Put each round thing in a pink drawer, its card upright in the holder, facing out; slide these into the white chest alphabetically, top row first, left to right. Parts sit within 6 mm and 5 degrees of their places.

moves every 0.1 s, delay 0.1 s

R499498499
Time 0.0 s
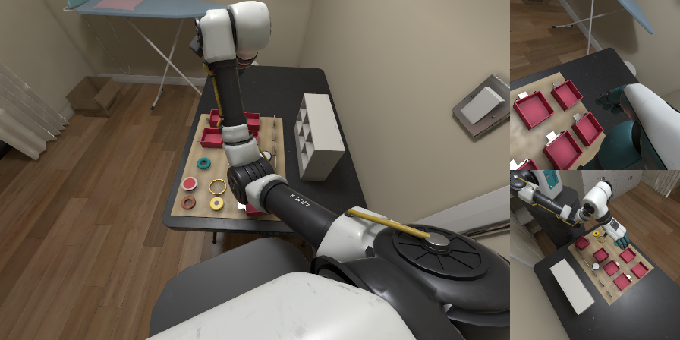C557 R486583378500600500464500593096t515488623i521606624m504606625r487607622l472604602e501593306 E479553

E490498
E467493
R500498498 E442488
E430485
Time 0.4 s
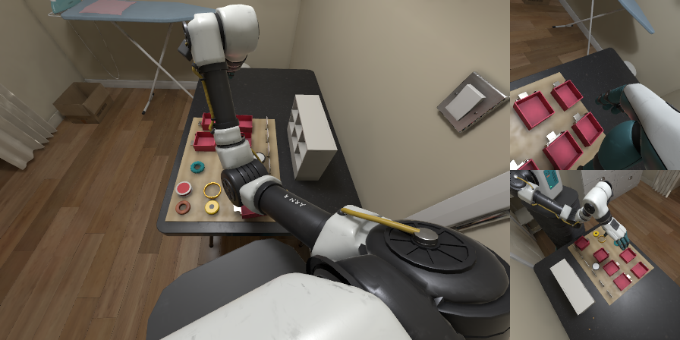C556 R475583377500600500457500590096t515488623i521606624m504606625r487607622l472604602e495593305 E474552

E440487
hold
hold
hold
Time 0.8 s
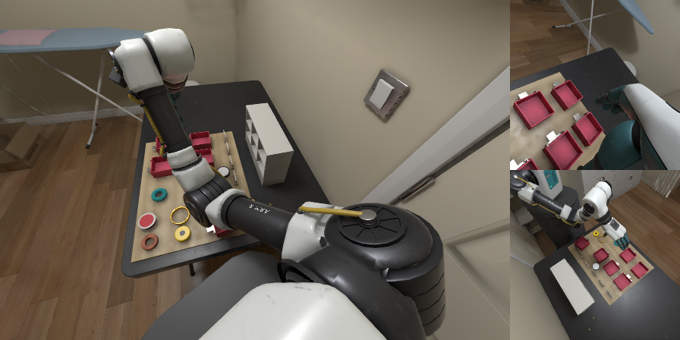C552 R442584366500600500437500578096t515488623i521606624m504606625r487607622l472604602e478595301 E461549

hold
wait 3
Rm500499500
Ri498500500m500488501r500494501l500499500
Ri496500500m500457488r500467498l502482507
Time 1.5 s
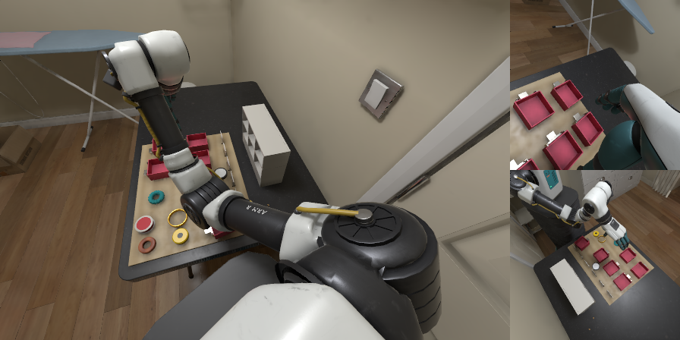C552 R441584365500600500436500577096t515488623i521606624m504606625r487607622l472604602e478595301 E460549

Ri495500500m502442464r502438474l505451500
Rm502455454r502444453l507437475
Ri498500500m502479464r503467451l505454453
Rr502492471l503482460
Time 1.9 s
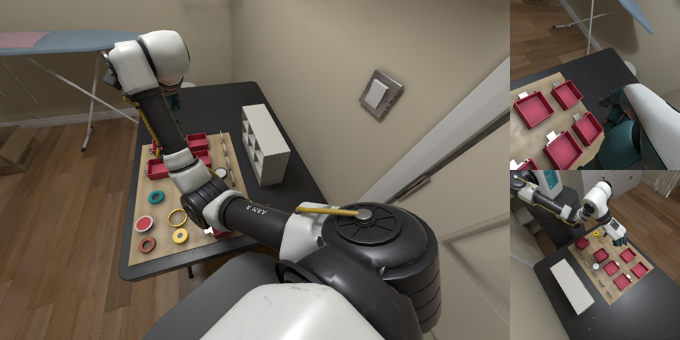C552 R441584365500600500436500577072t515488623i516604624m506546582r490541580l478539582e478595301 E460549

Rm500498493l500499479
Rm500499495l501500496
R504502497500501500500t500510501i499489501r500501496l501501496
R512509495500503500500t500512501
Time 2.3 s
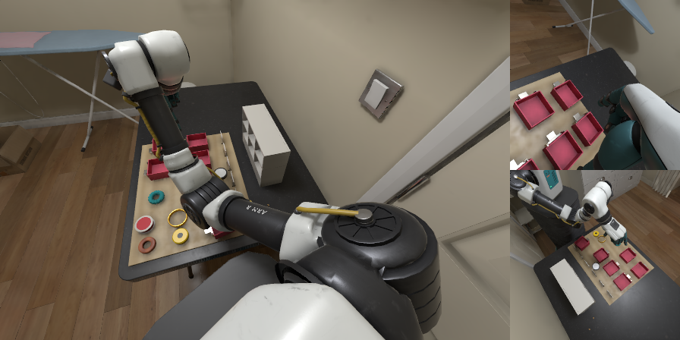C552 R441584365500600500436500577072t515488623i516605624m506544575r490539570l479538562e478595301 E460549

R522517493500506500500t500513501l500501498
R531524490501508500500t500505500i500494500
R537529488500509500500t500504501i500495501r500500499
R538530488500510499500t500513501i501485501m500500498r500500498l500500498
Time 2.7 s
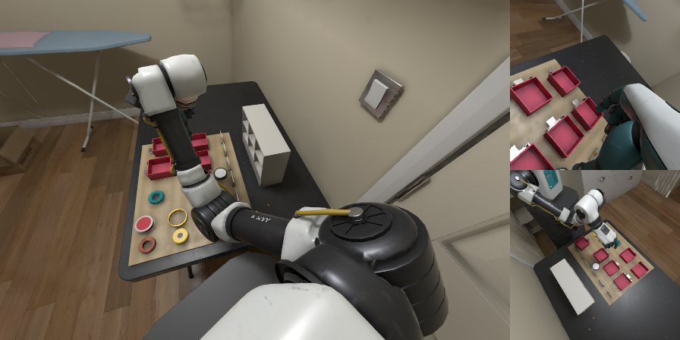C552 R454595361499600500445500584051t515501624i515591625m506543574r490540567l479539560e485607295 E460549

R539530489500510499500t500505500i500495500m501500500r500500499l500500499
R538530489500510500500t500511500i500490500m500500498r500500498l500500498
R534527489500509500500t500494499i500507499m500500501r500500501l500500501
R526520491500506499500m500500501
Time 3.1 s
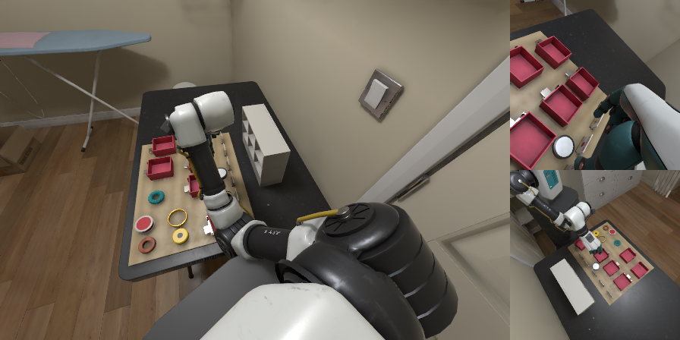C552 R469607358499600500457499590037t515510625i515582626m506543573r490540565l479539558e495617289 E460549

R516512494500504499500
R507505497
hold
hold
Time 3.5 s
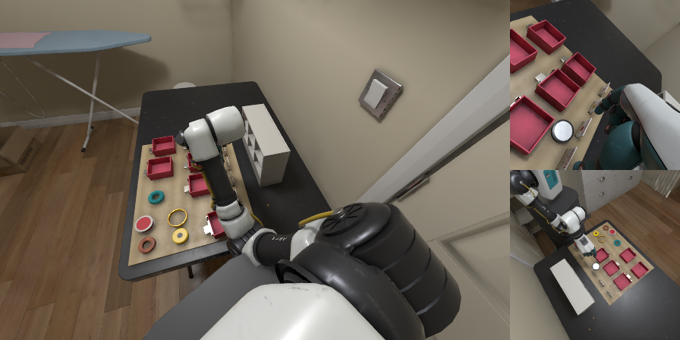C552 R475612356500600500462500592048t515503624i515590625m506543574r490540566l479539559e503622285 E460549

hold
hold
R500498498
R499497497
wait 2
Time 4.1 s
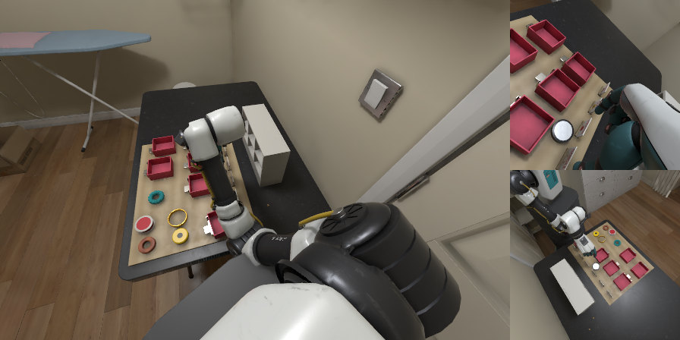C552 R475612356500600500462500592048t515503624i515590625m506543574r490540566l479539559e502622285 E460549

hold
B500501500
B502505498
B504512494
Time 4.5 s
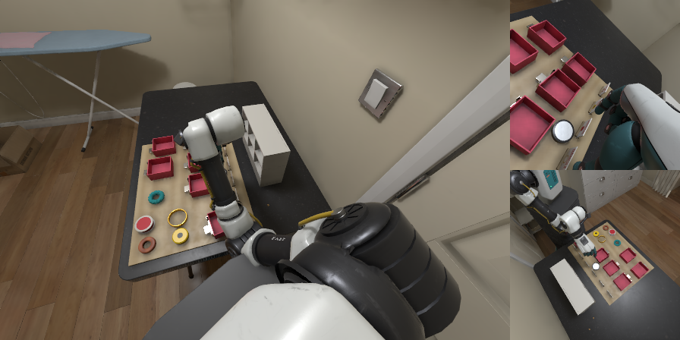C552 R474612356500600500462500592048t515503624i515590625m506543574r490540566l479539559e502622285 E460549

R498498498 B506519491
B509525489
B511532486
B513538482
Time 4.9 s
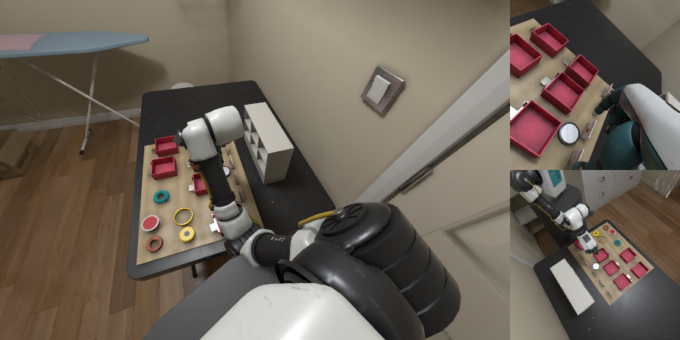C552 R474612355500600500462500592048t515503624i515590625m506543574r490540566l479539559e502622285 E460549

B515544479
B517549477
B518553476
B520557474
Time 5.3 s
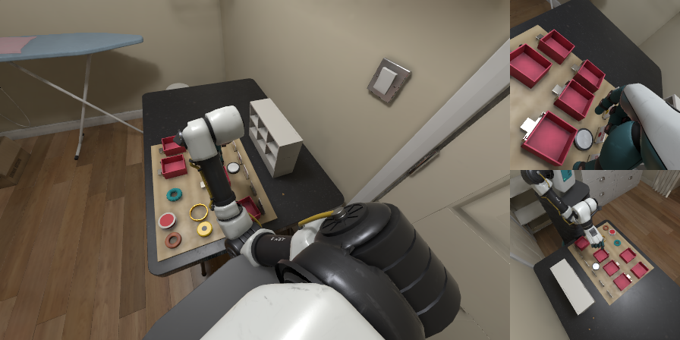C552 R474612355500600500462500592048t515503624i515590625m506543574r490540566l479539559e503622286 E460549

B521559473
B523563471
B523564470
B524567469
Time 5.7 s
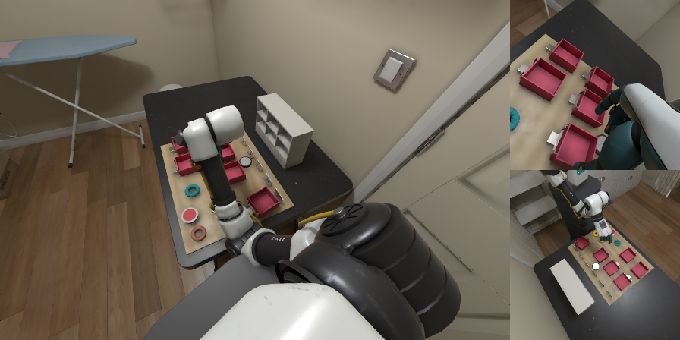C552 R474612356500600500462500592048t515503624i515590625m506543574r490540566l479539559e504622286 E460549

B524566469
B524566469
B523566469
B523565470
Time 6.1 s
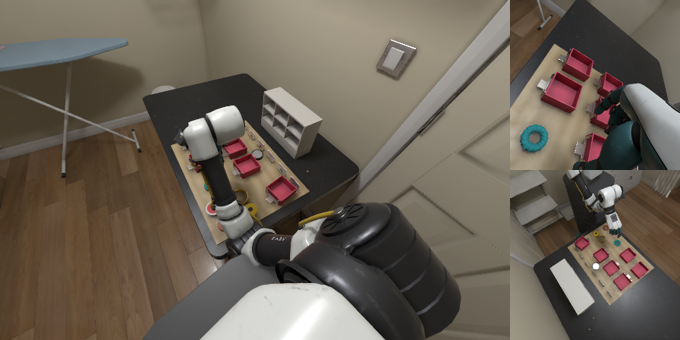C552 R475612356500600500462500592048t515503624i515590625m506543574r490540566l479539559e505622286 E460549

B522562472
B521558473
B520555474
B518551476
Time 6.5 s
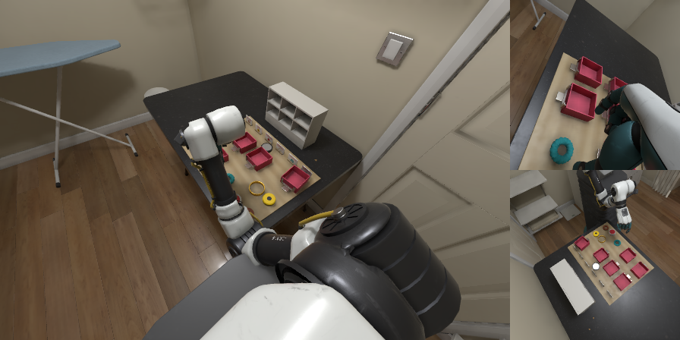C552 R475612356500600500462500592048t515503624i515590625m506543574r490540566l479539559e505622287 E460549

B516546479
B514541481
B512535484
B510529487
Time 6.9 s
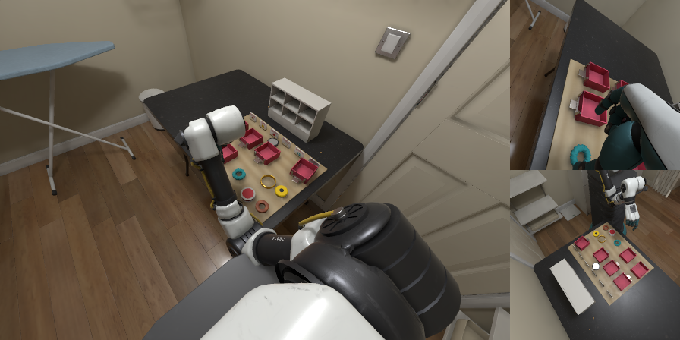C552 R475612356500600500462500592048t515503624i515590625m506543574r490540566l479539559e505622286 E460549

B507522490
B505516492
B503509495
hold
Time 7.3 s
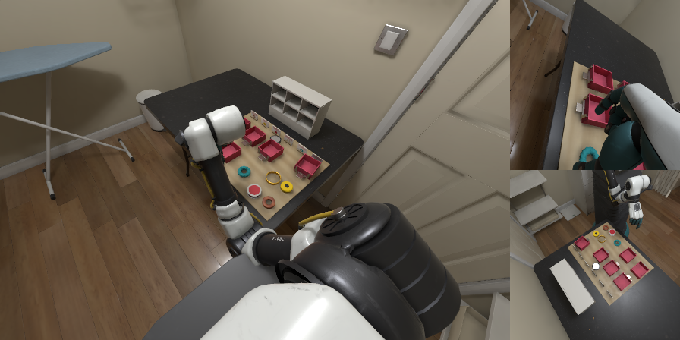C552 R475612356500600500462500592048t515503624i515590625m506543574r490540566l479539559e504622285 E460549

hold
R509506497
R517514493
R525522490
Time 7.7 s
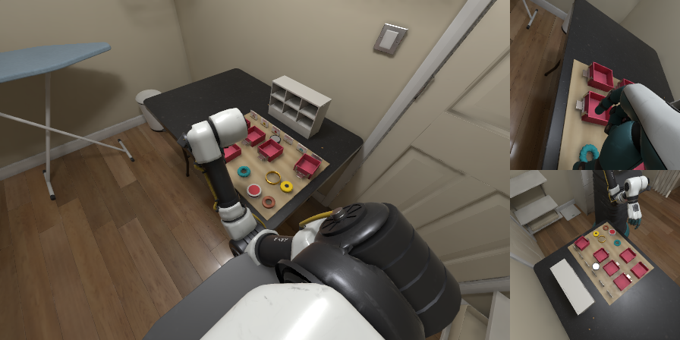C552 R477614355500600500462500592048t515503624i515590625m506543574r490540566l479539559e504623284 E460549

R531528489500499500500
R534531488
R535531488500499500500
R535531488
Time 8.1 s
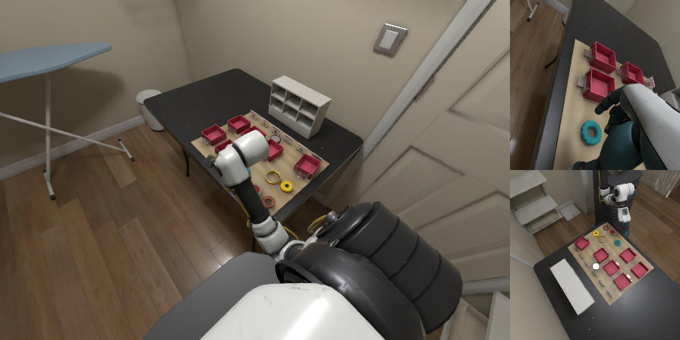C552 R491627351500600500461500592048t515503624i515590625m506543574r490540566l479539559e528630279 E460549

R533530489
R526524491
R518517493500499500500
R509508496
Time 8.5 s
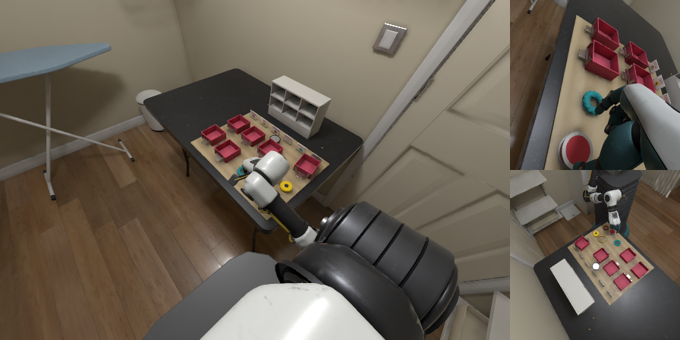C552 R504639347500600500460500592048t515503624i515590625m506543574r490540566l479539559e560627273 E460549

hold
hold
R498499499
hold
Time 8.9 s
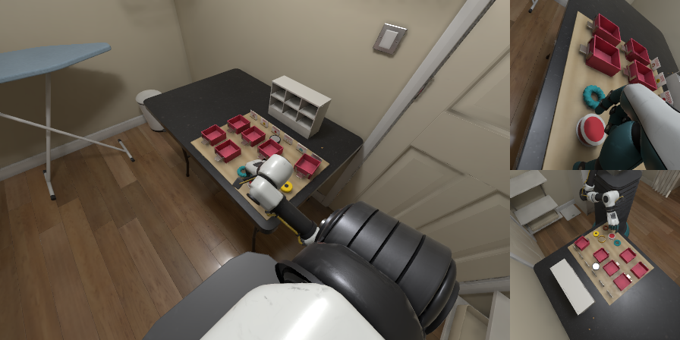C552 R505641346500600500460500591048t515503624i515590625m506543574r490540566l479539559e567624272 E460549

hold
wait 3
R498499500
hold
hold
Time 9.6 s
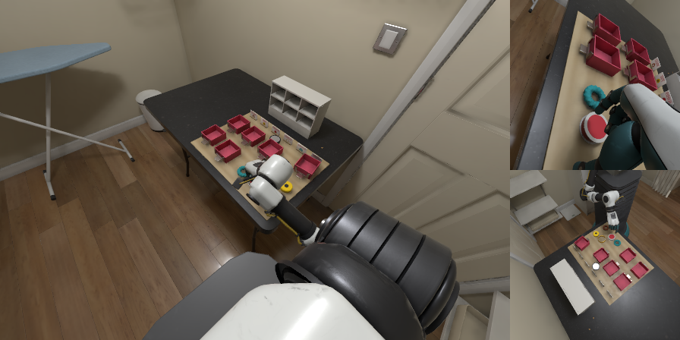C552 R505641346500600500460500591048t515503624i515590625m506543574r490540566l479539559e567624272 E460549

hold
R501498509500507500500
R504498519500513500500
R505499523500516500500
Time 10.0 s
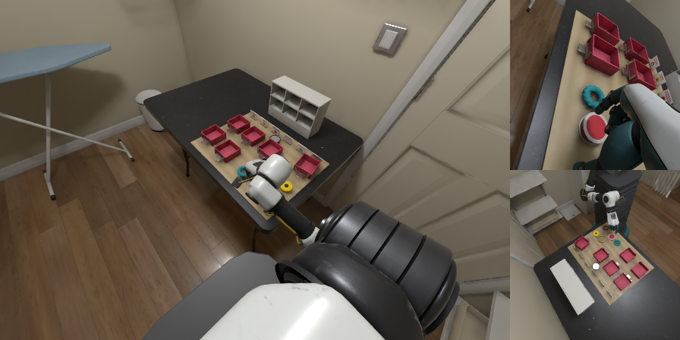C552 R505641348500600500464500593048t515503624i515590625m506543574r490540566l479539559e565625273 E460549

R505499524500517500500
R504498523500516500500
R504498519500514500500
R503498511500509500500
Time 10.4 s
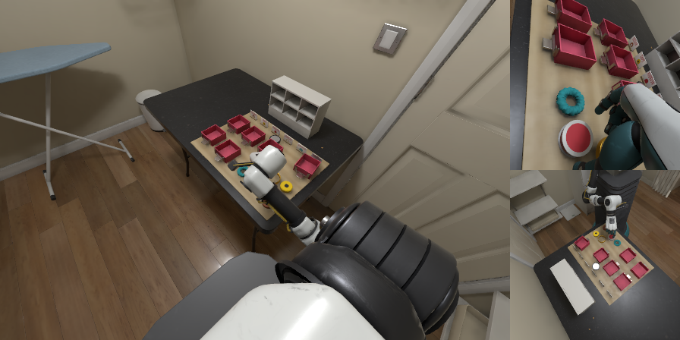C552 R508641358500600499487500599048t515503624i515590625m506543574r490540566l479539559e560626280 E460549

hold
hold
hold
R499499499
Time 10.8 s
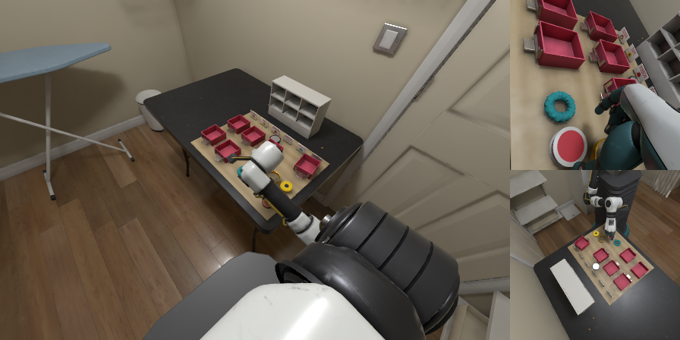C552 R509641361500600499495501600048t515503624i515590625m506543574r490540566l479539559e558626282 E460549

R499500499
R498506494501500499500
R497513490
R497521492
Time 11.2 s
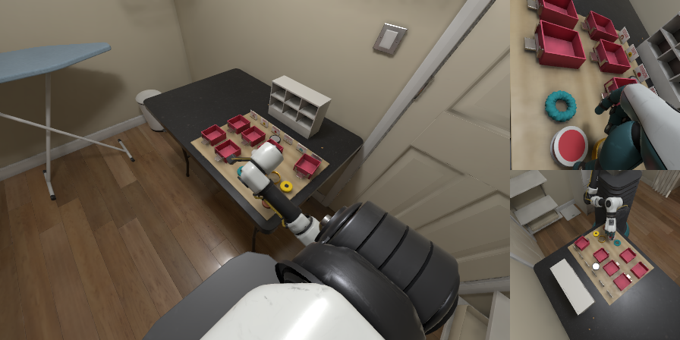C552 R508642360500600500495500600048t515503624i515590625m506543574r490540566l479539559e557627280 E460549

R498524497
R499521499
R500514499
R500507499
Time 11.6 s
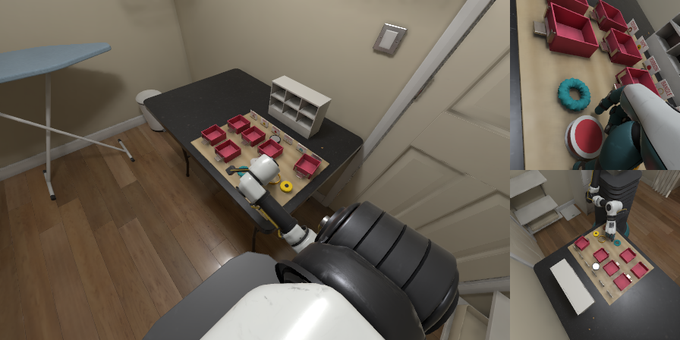C552 R508652359500600500495500600048t515503624i515590625m506543574r490540566l479539559e555628272 E460549

hold
hold
Rt500507500i500492500
Rt500513500i500486500
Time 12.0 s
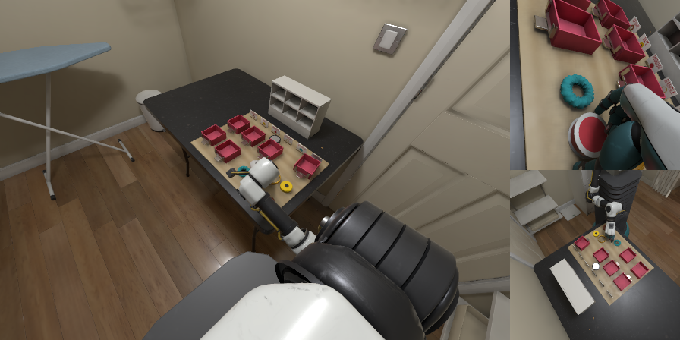C552 R508654359500600500495500600048t515503624i515590625m506543574r490540566l479539559e555629272 E460549

Rt500513500
Rt500509500i500494500
Rt500501500i500497500
Rt501505500i501492500m500500498r500500498l500500499
Rt501510499i501488499m500500497r500500497l501500497
Rt501512499m500500497
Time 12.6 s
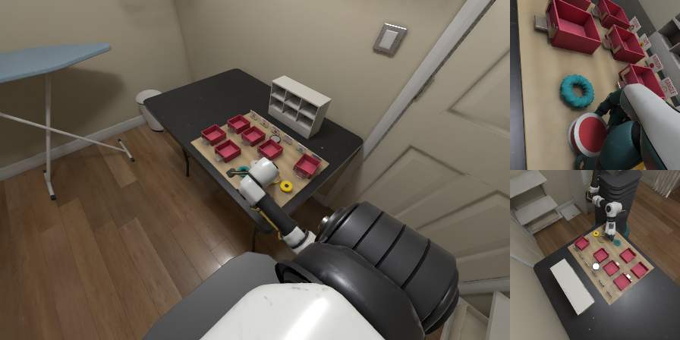C552 R508654359500600500495500600036t515511625i515580625m506543573r490540565l479539559e555629272 E460549

Rt500513499i501488499m500500497r500500497
Rm500500497r500500497l501500498
Rm500500497l500500498
Rm500500497r500500497l500500498
Rm500500497r500500497l500500498
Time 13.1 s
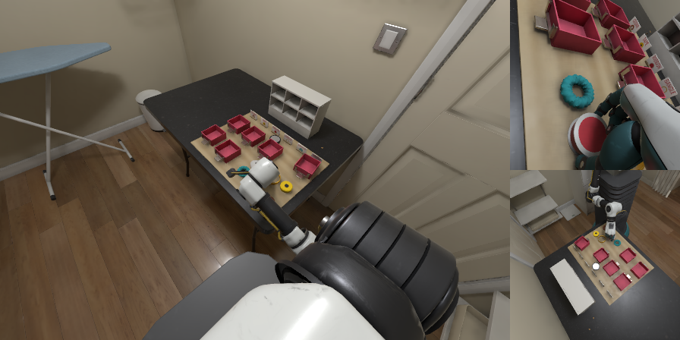C552 R508654359500600500495500600035t515511625i515579626m506544569r491540561l479539555e555629272 E460549

R499497499
R499487499m500500497r500501497l500501498
R499476502
R499471514
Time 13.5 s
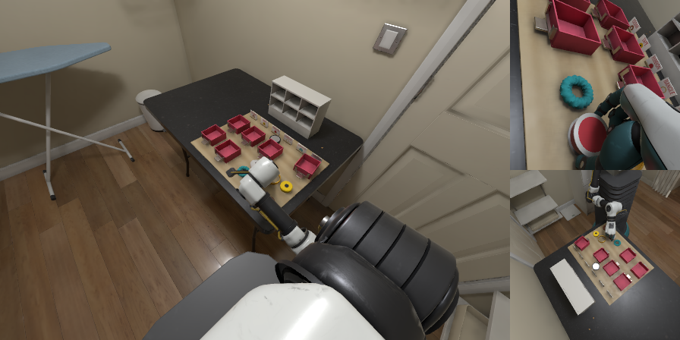C552 R508652358500600500495500600035t515511625i515579626m506544566r491540558l479540553e555628273 E460549

R498471527500502500500m500501498r499501499l500501499
R498481538500503500500
R498492546500503499500
R498497549500503499500t501512499m500501500r500502499l500501499
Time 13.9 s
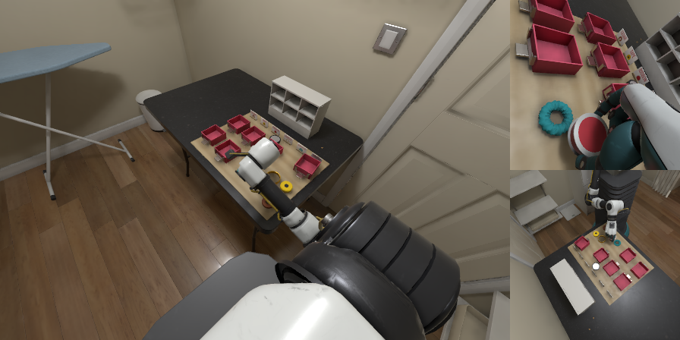C552 R507642369500600500497500600035t515511625i515579626m506544563r490541557l478541552e554625287 E460549

R498497549501503500500
R498497549501503500500
R498497549501503500500
R498497548501503500500
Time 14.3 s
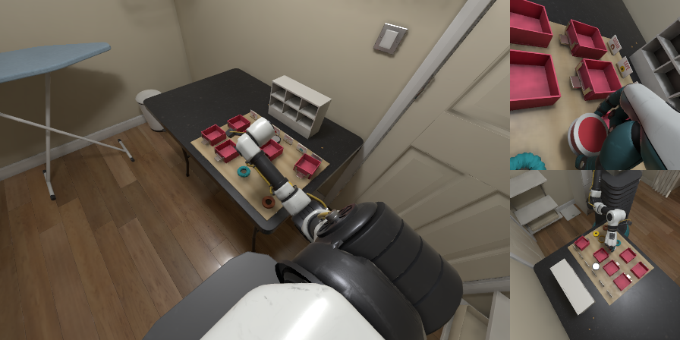C552 R507641391501600499502501600036t515511625i515579626m506545563r490543556l478542551e546620302 E460549

R498498548501503500500
R498498548501504500500
R498497546501503500500
R498497537501502500500
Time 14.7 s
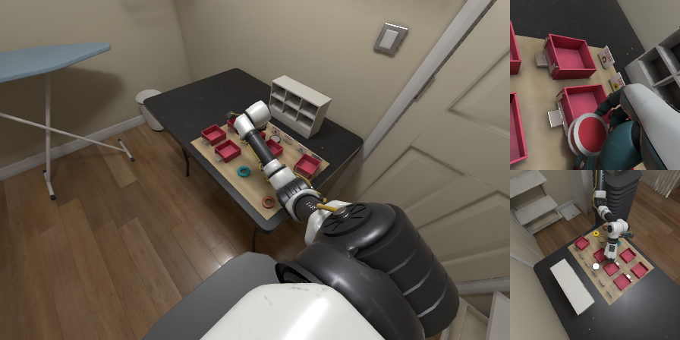C552 R506641413500600499507501600036t515511625i515579626m506545563r490543556l478542551e534611316 E460549

R498498525502502500500
R498498512
hold
hold
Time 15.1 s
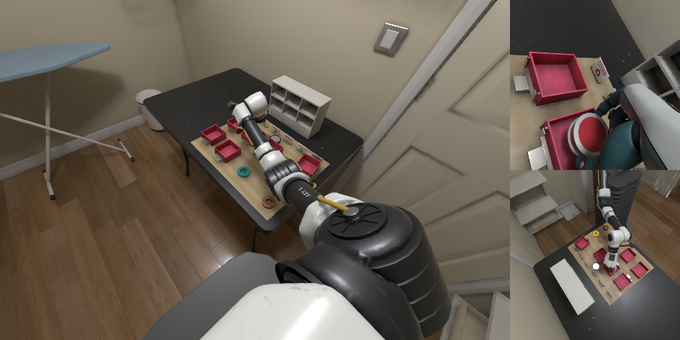C552 R506641425500600499510501600036t515511625i515579626m506545563r490543556l478542551e526602324 E460549

hold
hold
hold
R501498498
hold
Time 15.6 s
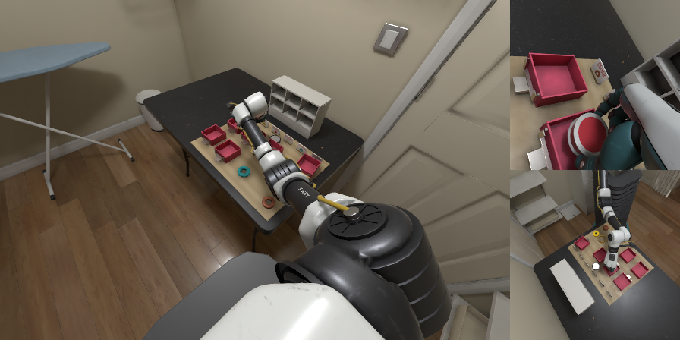C552 R506641425500600500510500600036t515511625i515579626m506545563r490543556l478542551e526603324 E460549

hold
hold
R501506498
R502514498
R502520498499500500500
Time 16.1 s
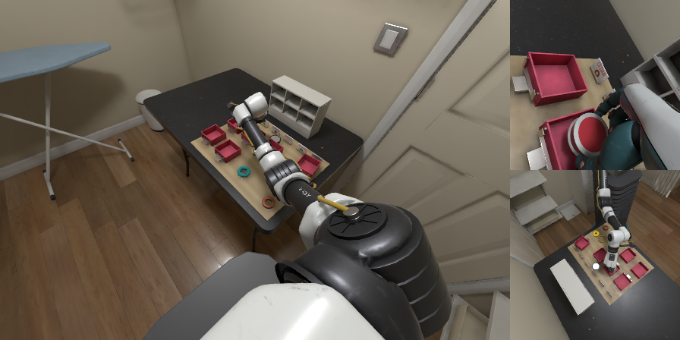C552 R506642425500600500510500600036t515511625i515579626m506545563r490543556l478542551e526603323 E460549

R500520498
R499516498
R500511498
hold
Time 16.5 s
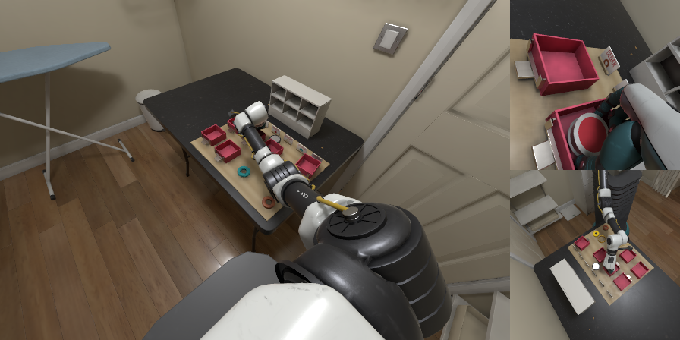C552 R507651425500600499510501600036t515511625i515579626m506545563r490543556l478542551e525604322 E460549

hold
R500498499
hold
hold
Rt501509499i500491499
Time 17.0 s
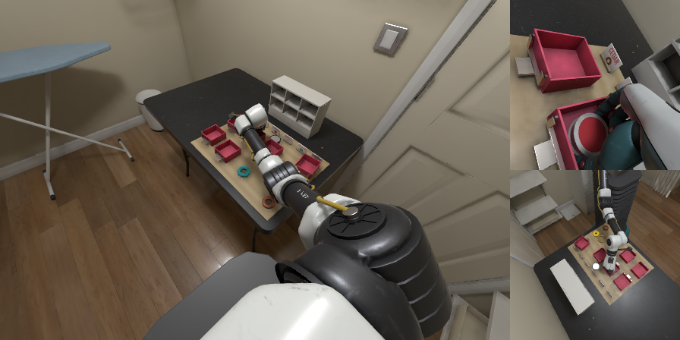C552 R507653425500600499510501600036t515511625i515579626m506545563r490543556l478542551e525604323 E460549

Rt500503500i500497500
Rt500499500i500501500
Rt500497500i501503500
Rt500497500i500504500
hold
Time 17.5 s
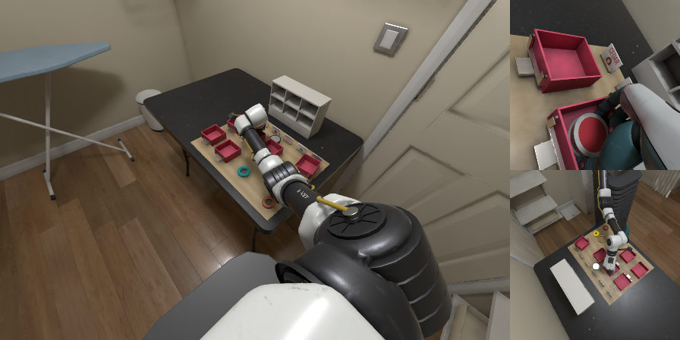C552 R507653425500600499510501600039t515509624i515582626m506545563r490543556l478542551e525604323 E460549

R500496498t500498500
R500487498
R501475499
R503463499500499500500t500501500i500501500m500499502r500499502l500499501
